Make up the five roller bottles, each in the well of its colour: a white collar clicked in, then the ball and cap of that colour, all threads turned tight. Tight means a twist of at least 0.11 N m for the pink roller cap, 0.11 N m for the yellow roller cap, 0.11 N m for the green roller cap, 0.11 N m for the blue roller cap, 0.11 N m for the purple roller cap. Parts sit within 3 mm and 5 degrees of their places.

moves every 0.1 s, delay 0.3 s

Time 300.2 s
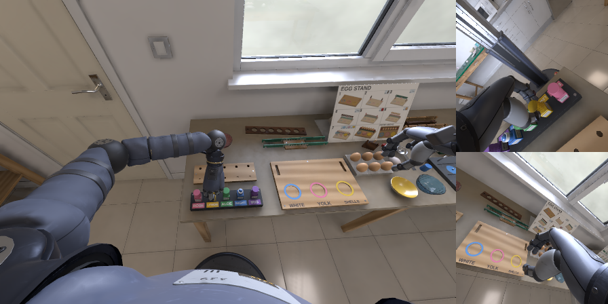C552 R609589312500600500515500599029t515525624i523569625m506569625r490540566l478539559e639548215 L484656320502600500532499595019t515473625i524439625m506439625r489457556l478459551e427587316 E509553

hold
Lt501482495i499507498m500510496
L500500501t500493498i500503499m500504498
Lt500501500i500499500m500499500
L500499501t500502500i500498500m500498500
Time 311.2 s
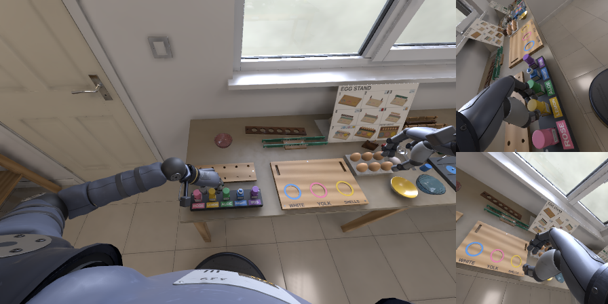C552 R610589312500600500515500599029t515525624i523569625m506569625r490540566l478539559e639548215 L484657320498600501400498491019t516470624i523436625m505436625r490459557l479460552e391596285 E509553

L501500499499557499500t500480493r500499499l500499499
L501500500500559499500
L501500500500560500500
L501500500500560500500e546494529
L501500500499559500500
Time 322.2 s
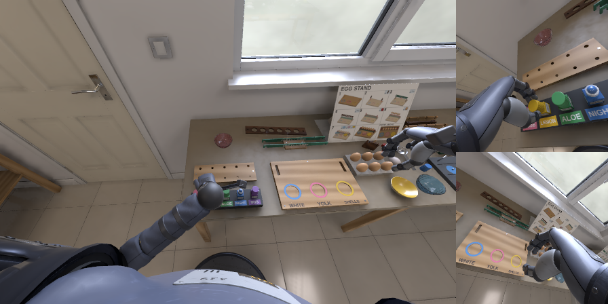C552 R609589312500600500515500599029t515525624i523569625m506569625r490540566l478539559e639548214 L484657320499600498531499405021t515471624i524436625m506435625r490460565l479461559e426629253 E509553

L500500500500539500500i498515495r500500497l501499497e451482513
L499500500500555499500
L499500500500559499500r500500497l500500498
L500500500500558499500l500500498
L501500500499557499500r500499497l500500498
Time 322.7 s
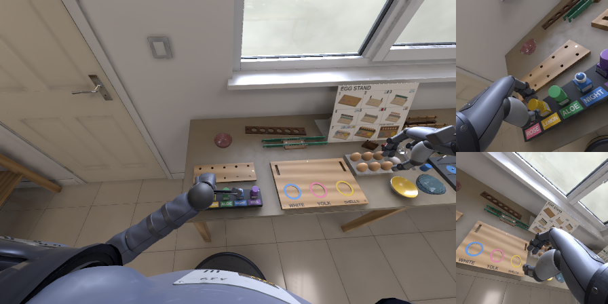C552 R609589312500600500515500599029t515525624i523569625m506569625r490540566l478539559e638548215 L484657320498600499482499402018t516469624i524436625m505436624r490460561l479460555e409623259 E509553

L500500500499555499500
L500500501500551499500l500499498
L500500501500548498500e495469538
L500500500499548498500t501472489r499499499e503469542
L499500500499549499500
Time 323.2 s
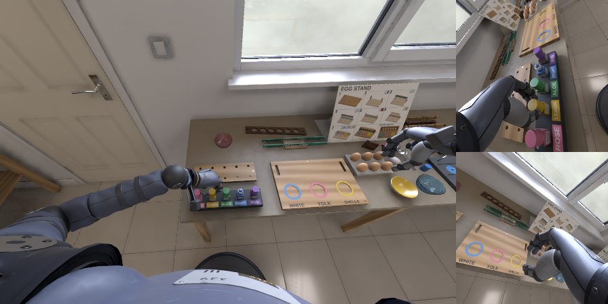C552 R609589312500600500515500599029t515525624i523569625m506569625r490540566l478539559e639548214 L484657320497600501406498465018t516469624i524436625m505436624r491459557l479460552e391601278 E509553

L500500501500552500500
L501500500500556499500r500499499l500499499
L501500500499558499500
L501500499499559500500e543497533
L501500499500560500500
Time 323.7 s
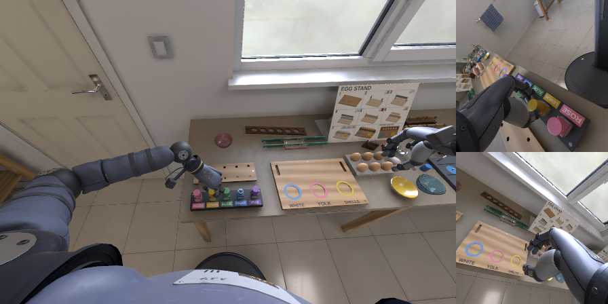C552 R609589312500600500515500599029t515525624i523569625m506569625r490540566l478539559e639548214 L483657320499600502418498557018t516469624i524436625m505436624r490458556l478459551e400593297 E509553

L501500500500560500500
L501500500500559501500
L500500499500559501500t497472488m501511495e539489520
L499499500500545501500e527486516
L498499501500521501500t489472488i498517494m501508496
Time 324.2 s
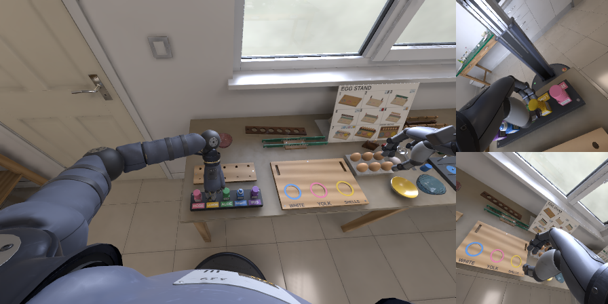C553 R609589312500600500515500599029t515525624i523569625m506569625r490540566l478539559e639548214 L484657320502600501513499599017t521469624i524435625m505438624r490457556l478458551e422591311 E509553

Lt485474489m501507497
L497499501t483474489m501506497
Lt485475490i497517494
Lt493488497i499508498m501503499
L497498501t501500500i500499500m500499500
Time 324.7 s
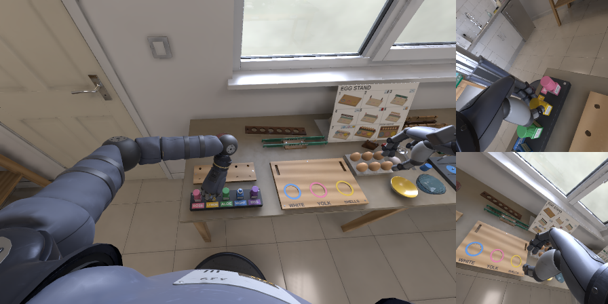C552 R609589312500600500515500599029t515525624i523569625m506569625r490540566l478539559e639548214 L484657320502600500551499586015t528467623i524434625m505441624r490457556l478458551e429588315 E509553

Lt500502500i500498500m500498500
L498497501t499503500i500497500m500497500
L500491500t498504500i500496500m500496500e499492504
L500481500i500498500e498483508
L500477500i500501500e497478509
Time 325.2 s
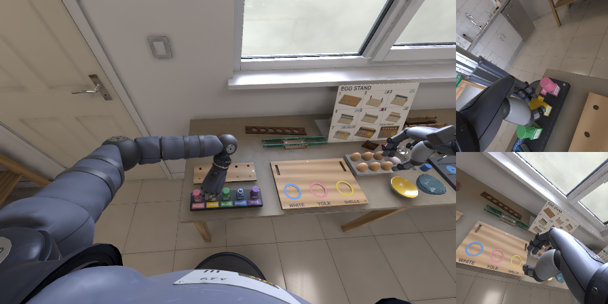C552 R609589312500600500515500599029t515525624i523569625m506569625r490540566l478539559e639548214 L483657320502600500551499586020t529470623i524432625m505438624r490457556l478458551e429588315 E509553

L500477500t495502501i500501500m501497501r500500503l500501503e498477509
L500484500t491502501m501497501r500501503e499483507
Lt490502501m501497501r500502507l501502506
L500499499t493502500m501498500r500501504l500501503
Lt496501500m501498500
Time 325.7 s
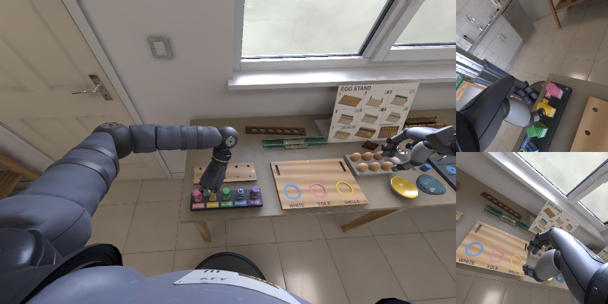C552 R609589312500600500515500599029t515525624i523569625m506569625r490540566l478539559e639548214 L484646320501600501551499586027t524474624i524431625m505433625r490458558l478459553e428577320 E509553

L500500500t497501500r500500502l500500502
B501500498
Lr500500502 B502500494
Lr500500502l500500502 B504500488
Lr500500502 B506500481
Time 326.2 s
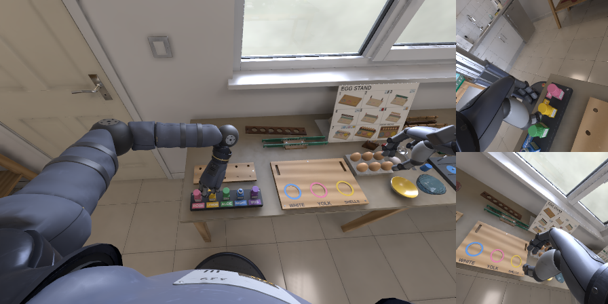C552 R609589312500600500515500599029t515525624i523569625m506569625r490540566l478539559e639548215 L484646320501600500551499586030t516476624i524431625m506431625r490459563l478460557e428577320 E509553

Ll501500501 B508500475
R501500500 Lr500501501 B510500470
R501500499 Ll501501501 B512500465
B514499459
B515499453
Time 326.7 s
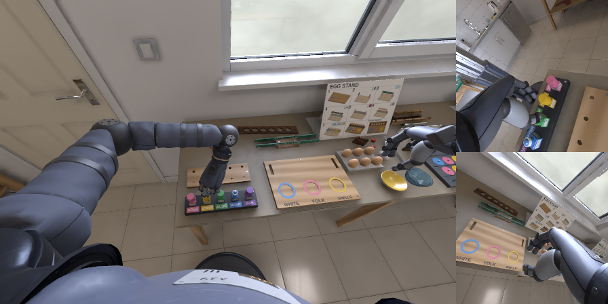C552 R609589312500600500515500599029t515525624i523569625m506569625r490540566l478539559e639548215 L484646320501600500551499586030t515476624i524431625m506431625r490459566l479460559e428577320 E509553

L501500500 B517499449
B519499445
B520499440
B521499436
R501500499 B523499433
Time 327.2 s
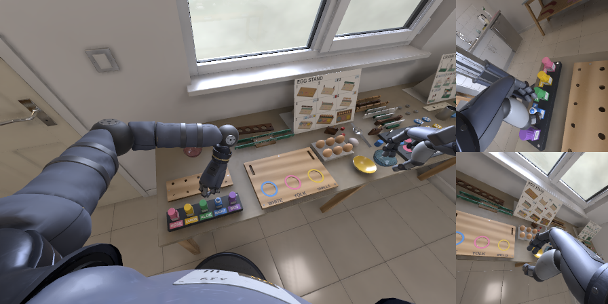C552 R610589312500600500515500599029t515525624i523569625m506569625r490540566l478539559e639548214 L484646320501600500551499586030t515476624i524431625m506431625r490460566l479461560e428577320 E509553

R501500499 B525498429
L501500500 B525498425
L501500500500501500500 B526498423
B527498422
L500499500 B527498420
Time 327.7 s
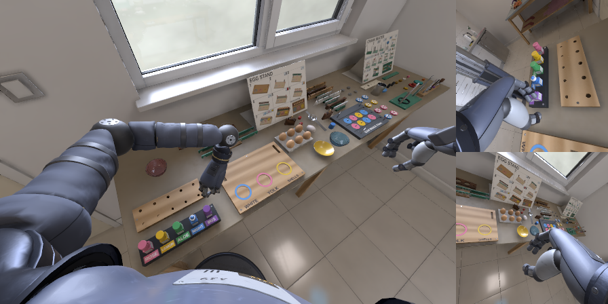C553 R610589312500600500515500599029t515525624i523569625m506569625r490540566l478539559e639548214 L484646320501600500551499586030t515476624i524431625m506431625r490460566l479461560e428577320 E509553

B527498418
B528498417
B529497416
B529497416
B528497417
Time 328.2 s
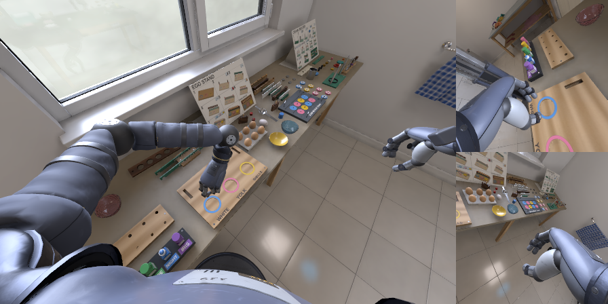C552 R610589312500600500515500599029t515525624i523569625m506569625r490540566l478539559e639548214 L484646320501600500552499585030t515476624i524431625m506431625r490460566l479461560e428577320 E509553

B528497419
B528497420
L500500499 B527498422
B526498424
B525498425
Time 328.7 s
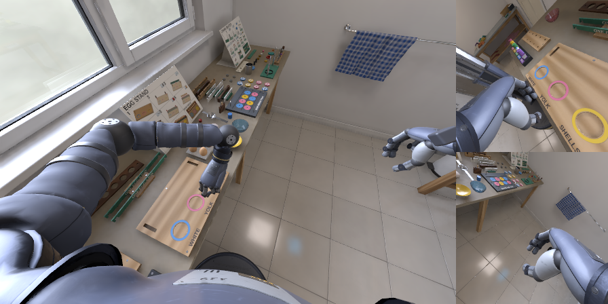C552 R610589312500600500515500599029t515525624i523569625m506569625r490540566l478539559e639548214 L484646320501600500552499585030t515476624i524431625m506431625r490460566l479461560e428577320 E509553

B525498426
B524498430
B522498434
B521498438
B520498442
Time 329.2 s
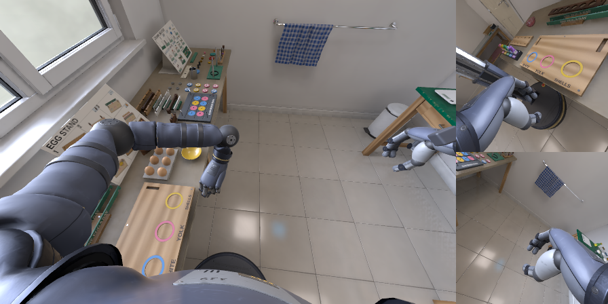C552 R610589312500600500515500599029t515525624i523569625m506569625r490540566l478539559e639548214 L484646320501600500552499585030t515476624i524431625m506431625r490460566l479461560e428577320 E509553

B518498447
B516498451
B515498456
B513498461
R499500500 B511498467
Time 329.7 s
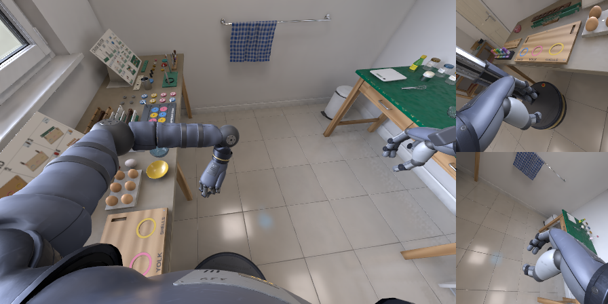C553 R610589312500600500515500599029t515525624i523569625m506569625r490540566l478539559e638548214 L484646320501600500552499585030t515476624i524431625m506431625r490460566l479461560e428577320 E509553

B509499472
R499499500 B507499478
R499499500 L499500499500499500500 B505499483
R499499500 L498500499 B504499487
hold
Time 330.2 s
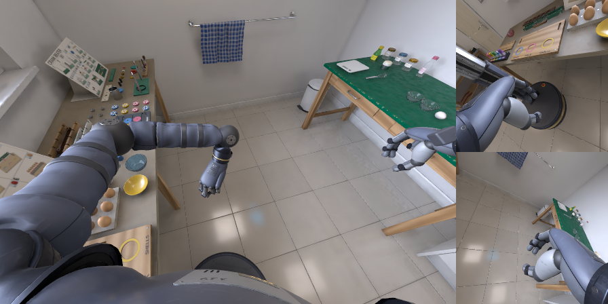C553 R610589312500600500515500599029t515525624i523569625m506569625r490540566l478539559e638548214 L484646320501600500552499585030t515476624i524431625m506431625r490460566l479461560e428577320 E509553

R499500500
R499500500
hold
hold
hold
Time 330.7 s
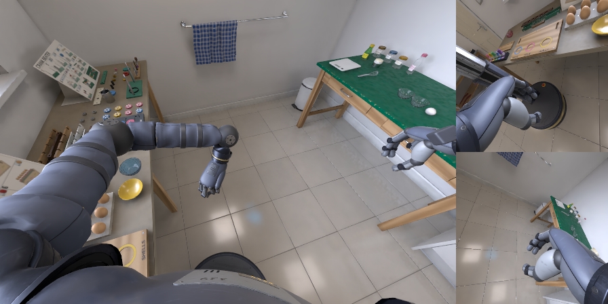C552 R609589312500600500515500599029t515525624i523569625m506569625r490540566l478539559e639548214 L483646320501600500551499586030t515476624i524431625m506431625r490460566l479461560e428577320 E509553

hold
hold
hold
L491501503500486500500t500505500i500495500m500495500 B500500500
L482502506500471500500
L478503508500464500500
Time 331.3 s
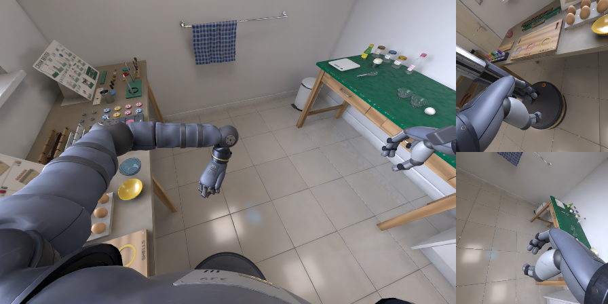C552 R609589312500600500515500599029t515525624i523569625m506569625r490540566l478539559e639548214 L483646320501600500551499586030t515476624i524431625m506431625r490460566l479461560e427577320 E509553

L477503508500461500500
L477503508500460500500e460498482
L479503508500461500500e461496480
L480502507500461500500e463497477
L480502507500461500500e464496475
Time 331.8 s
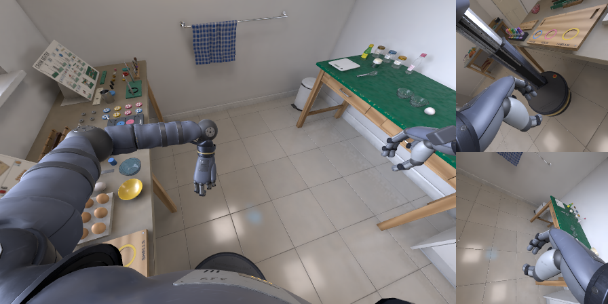C552 R610589312500600500515500599029t515525624i523569625m506569625r490540566l478539559e639548214 L474647324500600501495499600040t515480624i524426625m507426625r490460566l479461560e409578312 E509553

L479503507500461499500e465494474
L479503507500461499500
L480502507500460500500
L480502508500460500500
L480503508500461500500
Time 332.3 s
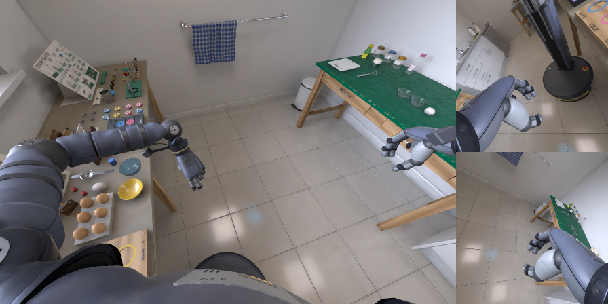C552 R609589312500600500515500599029t515525624i523569625m506569625r490540566l478539559e639548214 L462649328500600501428499569040t515480624i524426625m507426625r490460566l479461560e389575298 E509553

L480503507500461500500
L480503507500461500500
L479502507500461500500e483484477
L480502507500463500500e487484482
L482502507501464500500e490489484
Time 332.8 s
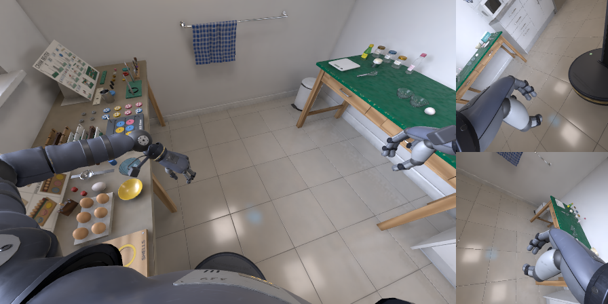C552 R609589312500600500515500599029t515525624i523569625m506569625r490540566l478539559e639548214 L451650332499600500400499500040t515481624i524426625m507426625r490460566l479461560e376570283 E509553

L482502507501466499500e492498482
L482502507500467499500e493502482
L481503507499467500500e495507483
L479503508500466500500e497509485
L477503509500464500500
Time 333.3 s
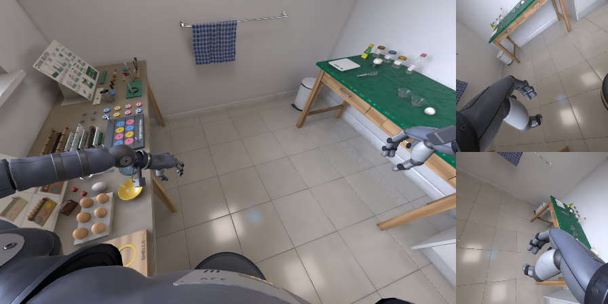C552 R609589312500600500515500599029t515525624i523569625m506569625r490540566l478539559e639548214 L440651336500600500422500437040t515481624i524426625m507426625r490460566l479461560e370566273 E509553

L475503510500462500500
L473504511500460501500
L471504511501459501500
L468504512501460500500
L464505513500460500500
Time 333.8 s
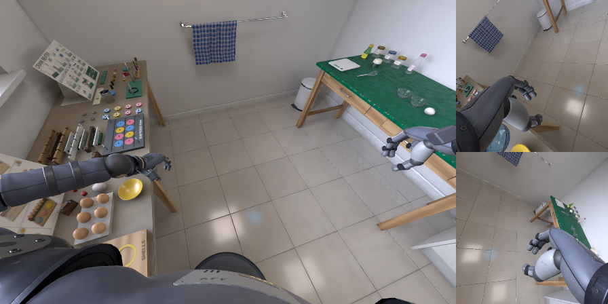C552 R609589312500600500515500599029t515525624i523569625m506569625r490540566l478539559e639548214 L428653340500600499478499402040t515481624i524426625m507426625r490460566l479461560e369570268 E509553

L461505515499460501500
L457506516499462501500
L453507517500464500500
L451507518500470500500e506508509
L451506518500476501500e506505510
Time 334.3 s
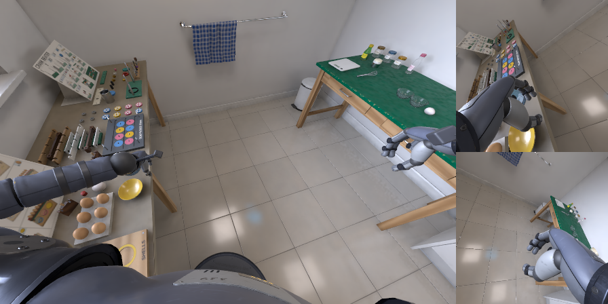C552 R609589312500600500515500599029t515525624i523569625m506569625r490540566l478539559e639548214 L408655347500600500551500414040t515481624i524426625m507426625r490460566l479461560e372577270 E509553

L451506518500482501500
L452507518500487500500
L451506518500491500500
L451506518500495501500
L452506517500497501500
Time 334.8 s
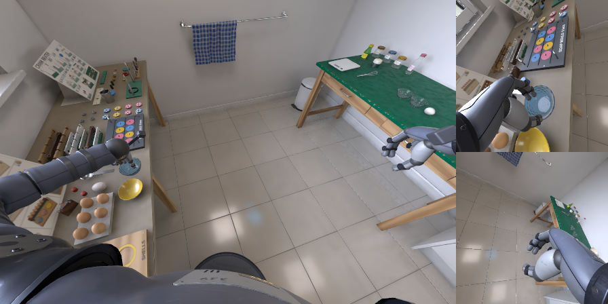C552 R609589312500600500515500599029t515525624i523569625m506569625r490540566l478539559e639548214 L381659357500600500585500447040t515481624i524426625m507426625r490460566l479461560e376581274 E509553

L457508516
L468509512
L480510508
L491506504
hold
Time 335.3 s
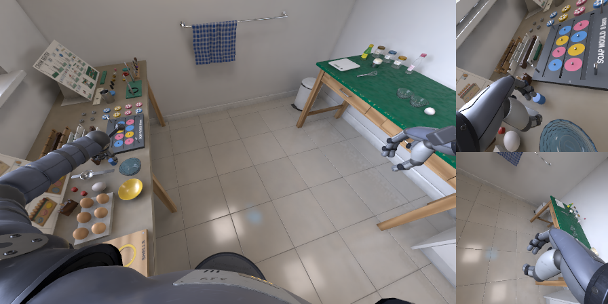C552 R610589312500600500515500599029t515525624i523569625m506569625r490540566l478539559e639548214 L356663366501600499589499455040t515481624i524426625m507426625r490460566l479461560e381585280 E509553

L500500499
hold
hold
hold
L499506502
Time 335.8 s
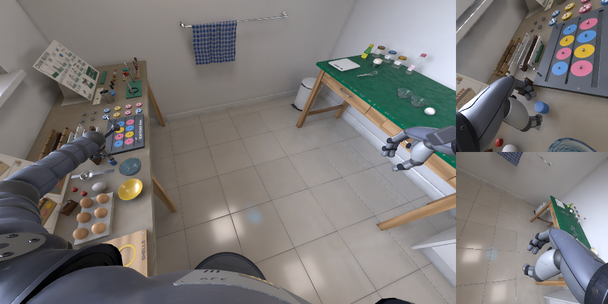C552 R609589312500600500515500599029t515525624i523569625m506569625r490540566l478539559e639548214 L352665368500600500589500454040t515481624i524426625m507426625r490460566l479461560e382586282 E509553

L499513503
L500515503
L500513501
L500507500
hold
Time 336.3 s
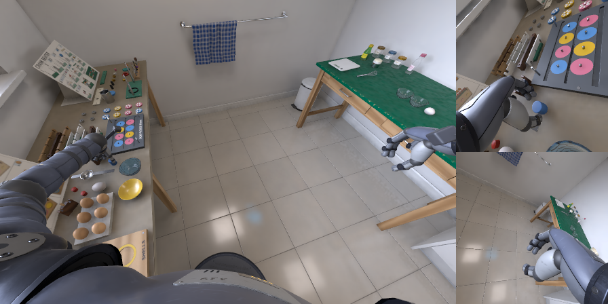C552 R609589312500600500515500599029t515525624i523569625m506569625r490540566l478539559e639548214 L352670369500600500589500454040t515481624i524426625m507426625r490460566l479461560e385589284 E509553

hold
hold
Lt500495500i500504500m500504500
Lt500494500i500505500
Lt500494500i500505500m500504500
Lt500495500i500505500m500504500
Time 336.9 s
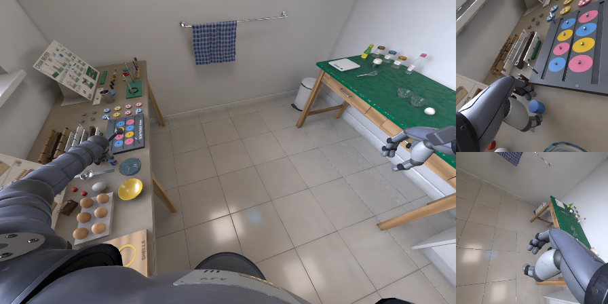C552 R609589312500600500515500599029t515525624i523569625m506569625r490540566l478539559e639548214 L352672369500600500589500454038t515480624i524426625m506426625r490460566l479461560e386590284 E509553

Lt500496500i500505500m500504500
Lt500496500i500505500m500504500
Lt500496500i500505500m500504500
Lt500501500i499501500m500504500
Lm500504501
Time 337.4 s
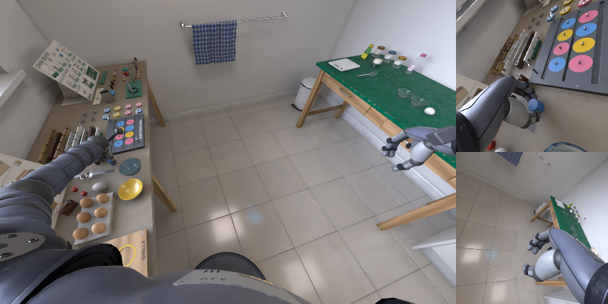C552 R609589312500600500515500599029t515525624i523569625m506569625r490540566l478539559e639548214 L352672369500600500589500454024t515472624i524434626m506433625r490460566l479461560e386590284 E509553

Lt500495499i499504499m500501500
Lt501485496i499508498m500503498r500499498l500500498
Lt501481495i499509498m500504497r500500497l501500497
L500498500t502483495m499505497
L500489500m499506498r500500497l501500497
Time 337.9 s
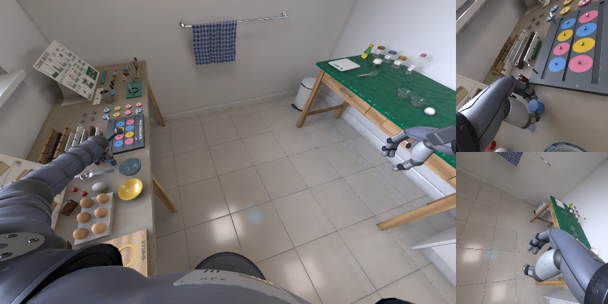C552 R609589312500600500515500599029t515525624i523569625m506569625r490540566l478539559e639548214 L352671369500600500589500454021t515472624i524436626m506436625r490460566l479461560e386590284 E509553

L500477500i499510497m499507498r500500497
L500464500r500500497l500500497e483479492
L500458500
L500463500t502483495i498511497m500507497r500500497l500500498
L501474500t503481494i497512496m500508496l500499498
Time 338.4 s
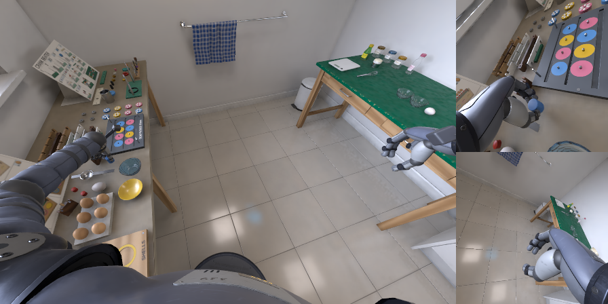C552 R610589312500600500515500599029t515525624i523569625m506569625r490540566l478539559e639548214 L352662369500600500589500454019t515470624i524436626m506436625r491460561l479461555e381585282 E509553

L500487500t503480493m500509496r500499498
Li498513496r499499498
Lt503479493l500499499
Lr499499499
L501499500
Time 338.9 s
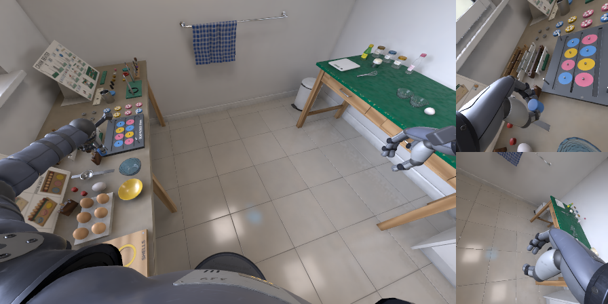C552 R609589312500600500515500599029t515525624i523569625m506569625r490540566l478539559e639548214 L352650368500600500589500454019t515470624i524436626m506436624r490460558l479460552e377579279 E509553

R500495500e500496500 L501495500e500495500
R500489500e500489500 L500489500r500498499l500499499e500489500
R500486500e500486500 L499487500e500486500
R500490499e500489500 L499490500e500489500
L500496500
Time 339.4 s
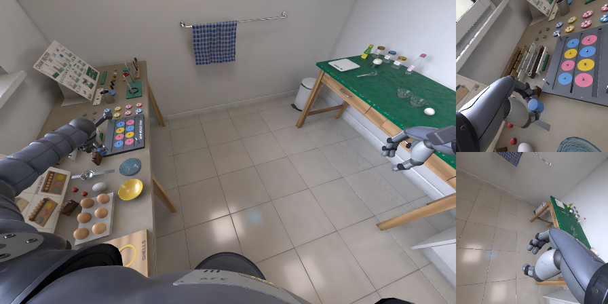C553 R609589312500600500515500599029t515525624i523569625m506569625r490540566l478539559e639548214 L352650369500600500589500454019t515470624i524436626m506436624r490459557l478459552e377578279 E509553

hold
hold
hold
hold
hold
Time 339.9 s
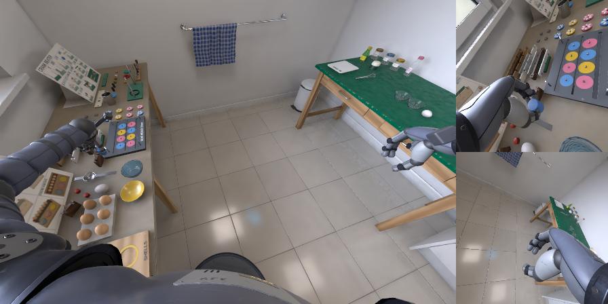C552 R609589312500600500515500599029t515525624i523569625m506569625r490540566l478539559e639548214 L352650369500600500589500454019t515470624i524436626m506436624r490457556l478458551e377578279 E509553

B500500501
B499500503
B498500505
B498500507
B497500508
B496500510
B496500511
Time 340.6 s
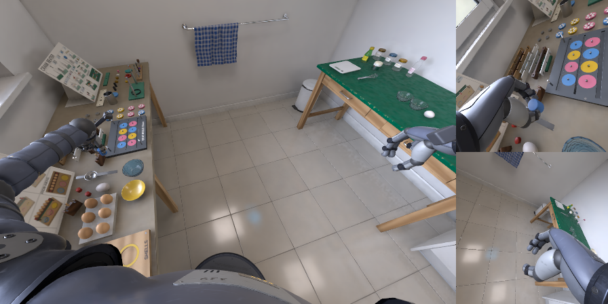C552 R609589312500600500515500599029t515525624i523569625m506569625r490540566l478539559e639548214 L352650369500600500589500454019t515470624i524436626m506436624r490457556l478458551e377578279 E509553

B496500512
Li497514495m500508497 B496500513
B495500515
B495500516
B494500516
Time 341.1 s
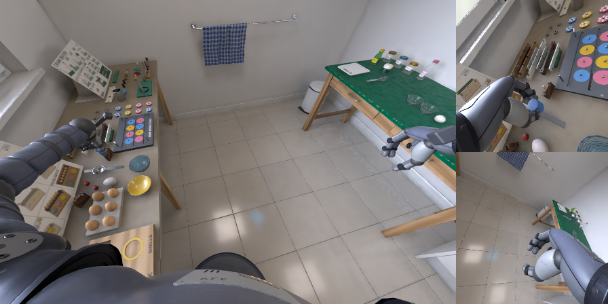C552 R609589312500600500515500599029t515525624i523569625m506569625r490540566l478539559e639548214 L352650369500600500589500454019t515470624i524436626m506436624r490457556l478458551e377578279 E509553

B494500516
B494500517
B494500517
B494500517
B494500517
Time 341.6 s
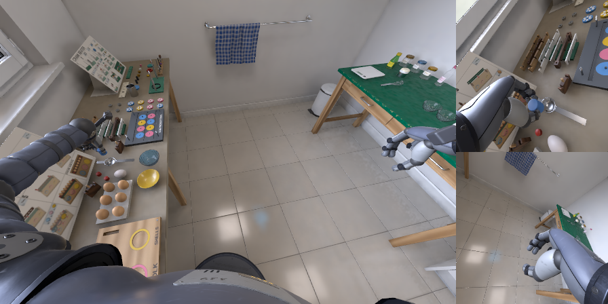C552 R609589312500600500515500599029t515525624i523569625m506569625r490540566l478539559e639548214 L352650369500600500589500454019t515470624i524437626m506436624r490457556l478458551e377578280 E509553

B494500517
B495500517
B495500516
B495500515
B495500514
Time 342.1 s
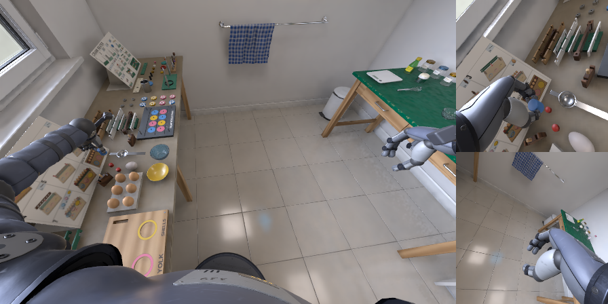C552 R609589312500600500515500599029t515525624i523569625m506569625r490540566l478539559e639548214 L352650369500600500589500454019t515470624i524437626m506436624r490457556l478458551e377578280 E509553

B496500513
B496500511
B496500510
B497500509
B498500507
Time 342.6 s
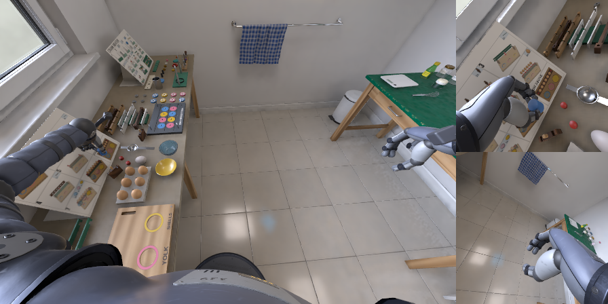C552 R609589312500600500515500599029t515525624i523569625m506569625r490540566l478539559e639548214 L352650369500600500589500454019t515470624i524437626m506436624r490457556l478458551e377578280 E509553

B498500505
B498500504
hold
hold
B500500501
